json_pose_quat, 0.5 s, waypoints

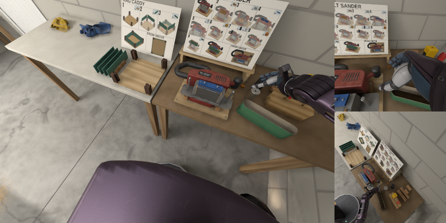R 571 -226 228, 29 53 -80, 87 -49 -1, 61, tips 12 3 105, 18 77 106, 4 76 105, -10 77 102, -23 78 90. Base. Head 19 61. Camera 113 18 626, 46 15 -88, 32 -95 0
{"arm": {"position": [0.571, -0.226, 0.228], "rotation": [0.165, -0.819, -0.478, -0.270], "gripper": 0.061, "thumb": [0.012, 0.003, 0.105], "index": [0.018, 0.077, 0.106], "middle": [0.004, 0.076, 0.105], "ring": [-0.010, 0.077, 0.102], "little": [-0.023, 0.078, 0.090]}, "base": [0.000, 0.000, 0.000], "head": [0.324, 1.069]}

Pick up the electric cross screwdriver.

{"arm": {"position": [0.581, -0.282, 0.225], "rotation": [0.156, -0.848, -0.325, -0.389], "gripper": 0.062, "thumb": [0.013, 0.002, 0.105], "middle": [0.004, 0.076, 0.106]}}
